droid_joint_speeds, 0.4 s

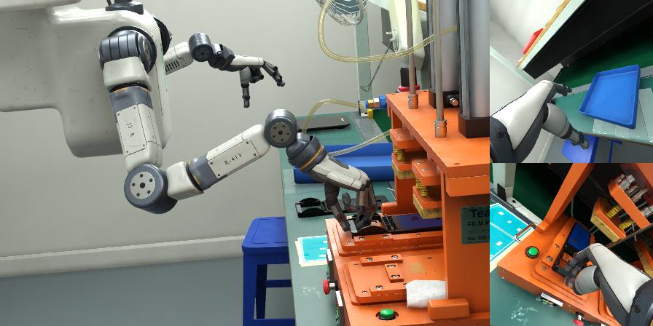R joints 6 31 13 105 34 -76 -4, 456 -338 135, 4 -1 -100, 100 1 4, 7, tips 15 36 124, 24 57 125, 5 57 125, -10 40 61, -21 39 56. L joints -52 39 60 136 38 -58 33, 308 461 250, 29 17 -94, -81 -47 -34, 96, tips 15 12 123, 24 -106 124, 6 -107 126, -10 -40 66, -22 -39 59. Torso joints 606. Camera 336 -1738 630, -4 97 -25, 99 2 -10

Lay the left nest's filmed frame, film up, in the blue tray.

[-0.05, 0.00, 0.05, 0.10, 0.02, 0.01, 0.01, 1.00, 0.000, 0.000, 0.000, 0.000, 0.000, 0.000, 0.000, 0.000, 0.000, 0.000, 0.002, -0.009, -0.001, 0.000, -0.007, 0.00, 0.00, 0.00, 0.00, 0.00, 0.00, 0.00, 0.00, 0.000, 0.000, 0.000, 0.000, 0.000, 0.000, 0.000, 0.000, 0.000, 0.000, 0.000, 0.000, 0.000, 0.000, 0.000, 0.000]
